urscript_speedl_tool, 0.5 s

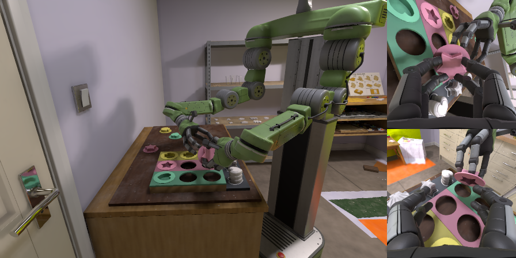R 35 334 742, 57 46 -68, -70 -16 -70, 82, tips 18 -49 147, 18 49 147, -18 49 147, -18 -49 146. L 57 331 652, -36 50 79, 31 -73 61, 32, tips 18 24 147, 18 -24 147, -18 -13 144, -18 13 144. Base. Camera 456, -1 33 95, 100 3 0

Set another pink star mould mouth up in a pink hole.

speedl(in_tool([0.071, 0.081, -0.012, -0.47, 0.67, -0.51]), a=5) # right
rq_move(88) # right
set_thumb([0.000, 0.000, 0.000]) # right
set_index([0.000, 0.000, 0.000]) # right
set_middle([0.000, 0.000, 0.000]) # right
set_ring([0.000, 0.000, 0.000]) # right
speedl(in_tool([0.044, 0.060, -0.009, -0.61, 0.63, -0.13]), a=5) # left
rq_move(220) # left
set_thumb([0.000, 0.000, 0.000]) # left
set_index([0.000, 0.000, 0.000]) # left
set_middle([0.000, 0.000, 0.000]) # left
set_ring([0.000, 0.000, 0.000]) # left
set_base([0.000, 0.000, 0.000])
